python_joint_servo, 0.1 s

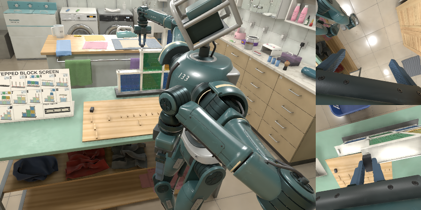R joints 53 117 -59 58 -75 96 34, 118 -764 387, 0 0 -100, -100 -4 0, 19. L joints 124 89 -94 144 -65 106 -156, 238 302 373, 0 -1 -100, 57 82 -1, 110. Torso joints 481. Base. Camera 408 738 855, -24 -81 -53, -97 24 7
right.servo_j([0.925, 2.041, -1.030, 1.016, -1.307, 1.675, 0.598])
right.gripper.move(0.019)
left.servo_j([2.156, 1.545, -1.647, 2.507, -1.136, 1.847, -2.720])
left.gripper.move(0.110)
torso.move(0.481)
base.move(0.000, 0.000, 0.000)

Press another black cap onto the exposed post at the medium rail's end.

right.servo_j([0.938, 2.041, -1.060, 1.027, -1.301, 1.655, 0.609])
right.gripper.move(0.000)
